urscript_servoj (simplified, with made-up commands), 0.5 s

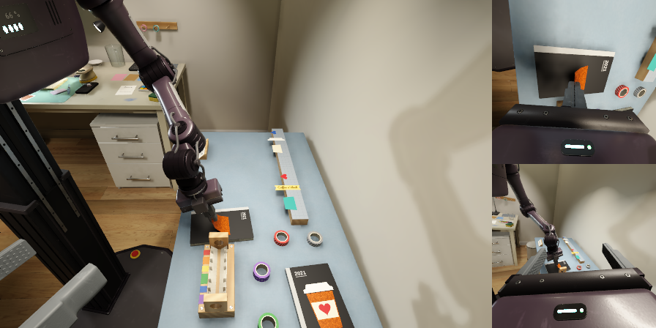R joints -24 108 -42 103 69 62 -105, 363 -320 414, 27 96 -7, 92 -24 32, 110. L joints 18 20 -61 88 -31 -74 18, 400 30 60, 28 8 -96, 91 28 29, 0. Torso joints 920. Base. Camera 547 -402 628, -10 77 -63, 99 16 3
right: servoj([-0.4147, 1.8924, -0.7361, 1.7901, 1.2097, 1.0779, -1.8319])
right: rq_move(0)
left: servoj([0.3125, 0.3410, -1.0637, 1.5416, -0.5402, -1.2872, 0.3108])
left: rq_move(255)
set_torso([0.920])
set_base([0.000, 0.000, 0.0000])

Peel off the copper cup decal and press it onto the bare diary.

right: servoj([-0.4148, 1.8930, -0.7355, 1.7908, 1.2091, 1.0771, -1.8323])
left: servoj([0.2148, 0.1422, -0.6701, 1.3231, -0.8865, -1.2816, 0.2403])
set_base([0.000, 0.000, -0.0001])
